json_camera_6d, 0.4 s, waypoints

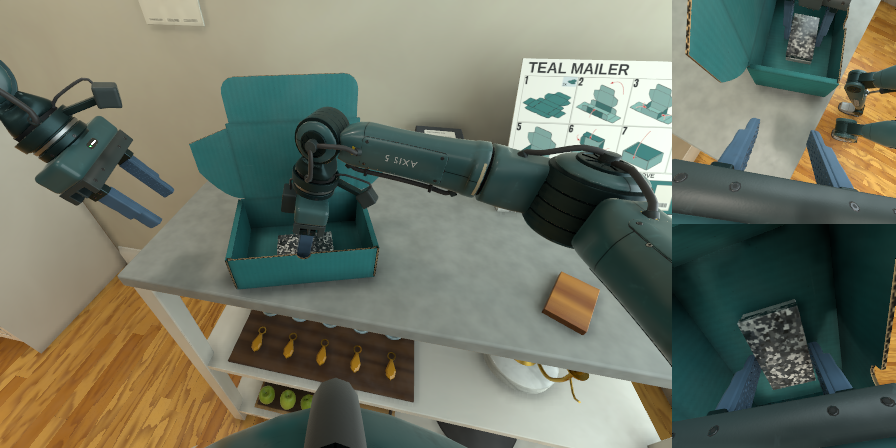R -59 33 527, -20 73 65, 4 67 -74, 56. L -269 -31 440, 48 55 68, 10 74 -67, 56. Base. Head 0 42. Camera 406, 0 -74 -67
{"right": {"position": [-0.059, 0.033, 0.527], "rotation": [0.978, 0.123, 0.168, 0.042, 0.674, -0.738], "gripper": 0.056}, "left": {"position": [-0.269, -0.031, 0.440], "rotation": [0.870, -0.392, -0.299, 0.102, 0.737, -0.668], "gripper": 0.056}, "base": [0.000, 0.000, 0.000], "head": [-0.002, 0.733]}

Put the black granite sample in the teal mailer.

{"right": {"position": [-0.059, 0.035, 0.527], "rotation": [0.978, 0.123, 0.168, 0.042, 0.673, -0.738], "gripper": 0.080}, "left": {"position": [-0.270, -0.031, 0.440], "rotation": [0.870, -0.392, -0.299, 0.102, 0.737, -0.668], "gripper": 0.056}, "base": [0.000, 0.000, 0.000], "head": [-0.004, 0.732]}
